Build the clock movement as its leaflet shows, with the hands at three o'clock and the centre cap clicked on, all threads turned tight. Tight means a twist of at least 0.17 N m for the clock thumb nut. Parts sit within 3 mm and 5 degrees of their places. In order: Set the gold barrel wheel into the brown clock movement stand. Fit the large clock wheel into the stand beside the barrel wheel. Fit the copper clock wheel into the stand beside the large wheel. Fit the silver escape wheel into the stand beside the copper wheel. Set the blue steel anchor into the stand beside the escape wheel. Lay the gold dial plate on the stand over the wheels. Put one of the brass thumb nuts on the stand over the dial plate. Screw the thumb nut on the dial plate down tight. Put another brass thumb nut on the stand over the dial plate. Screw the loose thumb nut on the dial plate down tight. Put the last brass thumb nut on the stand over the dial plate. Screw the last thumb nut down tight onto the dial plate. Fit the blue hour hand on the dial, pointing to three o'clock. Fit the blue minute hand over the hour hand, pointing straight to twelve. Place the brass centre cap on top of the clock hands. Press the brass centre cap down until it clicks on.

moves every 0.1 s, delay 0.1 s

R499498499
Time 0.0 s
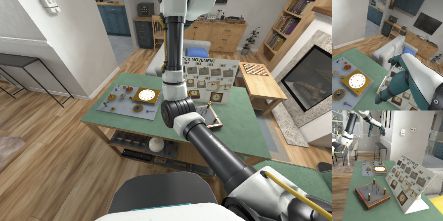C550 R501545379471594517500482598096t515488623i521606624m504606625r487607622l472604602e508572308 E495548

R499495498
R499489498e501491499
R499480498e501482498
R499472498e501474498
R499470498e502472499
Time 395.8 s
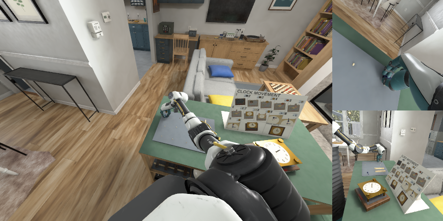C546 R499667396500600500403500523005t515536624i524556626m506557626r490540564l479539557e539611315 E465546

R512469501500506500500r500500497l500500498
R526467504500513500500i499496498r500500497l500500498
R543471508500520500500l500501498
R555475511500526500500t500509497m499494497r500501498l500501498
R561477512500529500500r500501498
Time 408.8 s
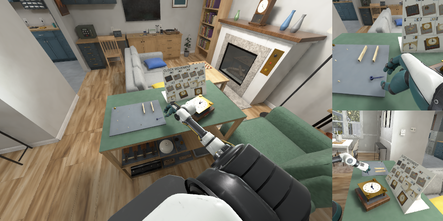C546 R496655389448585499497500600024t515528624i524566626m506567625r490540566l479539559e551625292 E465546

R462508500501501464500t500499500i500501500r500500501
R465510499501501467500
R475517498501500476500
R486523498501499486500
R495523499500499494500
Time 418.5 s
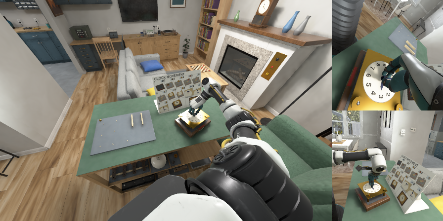C546 R551647382501600500406501465005t514534624i523554625m506555625r490543555l478542550e576592314 E465546

hold
R499498498
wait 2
Rt501504499i500498499m500499499
Rt500501500i500500501m500499500
Rt500498500i500502500m500502500
Rt500496500i500504500m500504500
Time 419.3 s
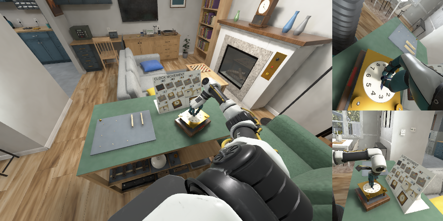C546 R551647382501600500406501466007t515533624i523555626m506556625r490543555l478542550e576592314 E465546

Rt500490500i501515500m500513500r500499502l500499501
Rt500489500i500514500m500513500r500496504l501498505
Rt500495500i500510500m500509500r500499505l500499504
Rr500499503l501498504
Rr500500506l500499504
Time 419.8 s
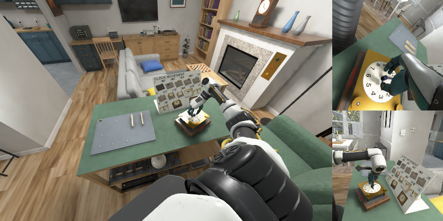C546 R551647382501600500406501465031t514523624i523569625m506569625r490541560l478540554e576592314 E465546

Rl501499504
Rr500499505l500501503
Rl501500502
Rl500500501
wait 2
R499499500500510500500
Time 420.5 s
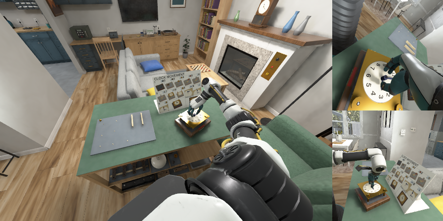C546 R551647382501600500406501465030t514524624i523569625m506569625r490540566l479539559e576592314 E465546

R499501502500519500500
R500500501500519500500
R500499500500513501500
R500498500501510500500
R500498500501509500500
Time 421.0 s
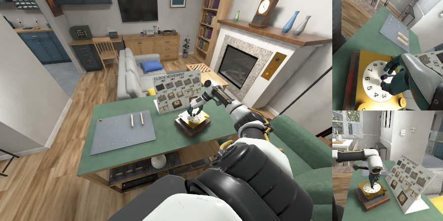C546 R551648383500600500401500489030t514524624i523569625m506569625r490540566l479539559e583589311 E465546

hold
R500498499500502500500
hold
hold
hold
